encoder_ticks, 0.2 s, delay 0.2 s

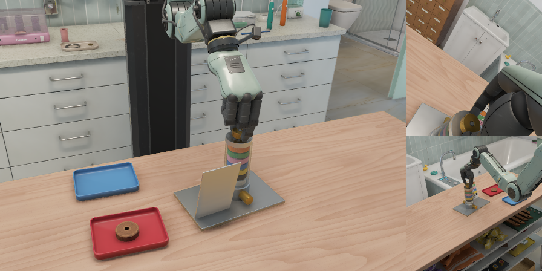R joints 2 30 84 4 -77 -5, 765 12 1026, 0 0 -100, 100 7 0, 14, tips 18 32 148, 21 77 150, 8 53 84, -13 49 75. Torso joints 769. Camera 1489 -292 1438, -84 26 -48, 28 96 3
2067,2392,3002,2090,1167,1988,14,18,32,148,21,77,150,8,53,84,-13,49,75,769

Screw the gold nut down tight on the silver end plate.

2014,2390,3006,1908,1143,2264,1,21,49,144,23,62,146,8,53,79,-13,50,71,769
